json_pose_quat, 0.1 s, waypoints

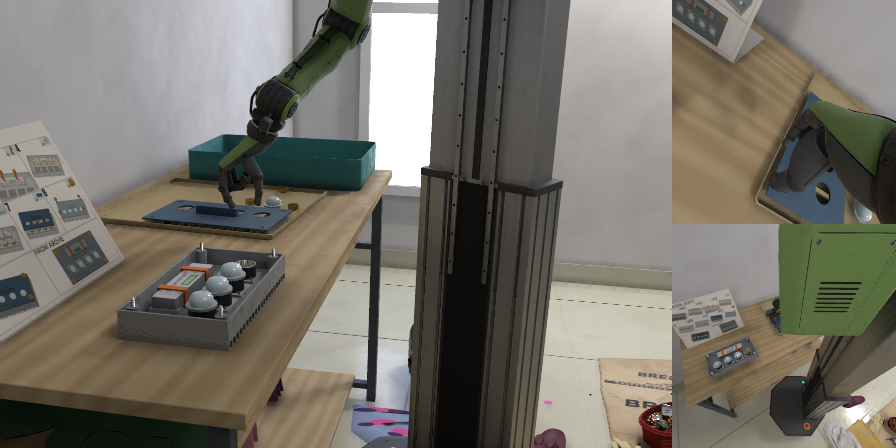R 202 -390 86, -9 15 -99, 49 -85 -17, 26, tips 15 18 124, 15 76 126, 6 43 74, -10 40 66. Base. Camera 1098 732 461, -69 -66 -28, -69 72 2
{"arm": {"position": [0.202, -0.390, 0.086], "rotation": [0.083, -0.963, -0.257, 0.023], "gripper": 0.026, "thumb": [0.015, 0.018, 0.124], "index": [0.015, 0.076, 0.126], "middle": [0.006, 0.043, 0.074], "ring": [-0.010, 0.040, 0.066]}, "base": [0.000, 0.000, 0.000]}

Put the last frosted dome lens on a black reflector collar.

{"arm": {"position": [0.187, -0.406, 0.088], "rotation": [0.080, -0.973, -0.215, 0.030], "thumb": [0.013, 0.018, 0.124], "index": [0.015, 0.075, 0.126], "ring": [-0.010, 0.041, 0.065]}}
